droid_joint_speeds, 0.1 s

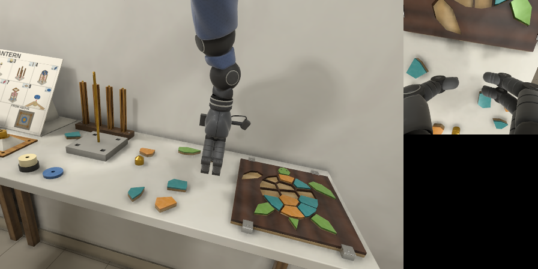R joints -12 127 -33 103 -37 25 -58, 488 -835 62, 1 -1 -100, -97 23 -1, 45, tips 0 -35 158, 15 33 160, -15 33 160. Torso joints 639. Base. Camera -91 -711 409, 91 -13 -39, -9 -99 11

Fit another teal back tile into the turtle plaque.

[0.16, 0.08, 0.00, 0.55, 0.04, -0.28, 0.22, 0.70, 0.000, 0.000, 0.000, 0.000, 0.000, 0.000, 0.000, 0.000, 0.000, -0.001, 0.000, 0.000, 0.00]
